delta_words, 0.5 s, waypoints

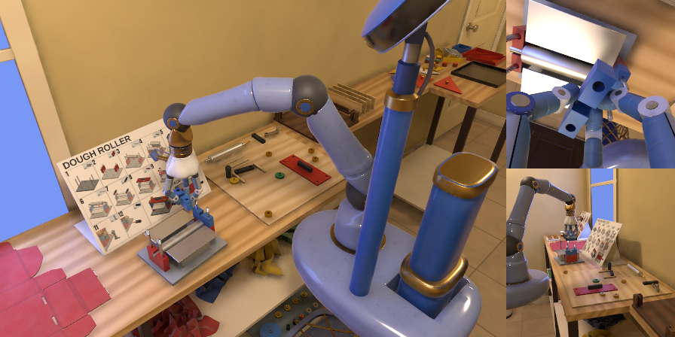R -199 739 898, -3 100 -5, 81 5 58, 13, tips 0 -20 146, 8 9 142, -7 9 142. Base. Camera 909, 0 58 82, 100 1 0

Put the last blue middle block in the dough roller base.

R left 71 down 9 near 102 ccw 11 tipleft 1 close 13t500512495i497493497m503492497 B500500500
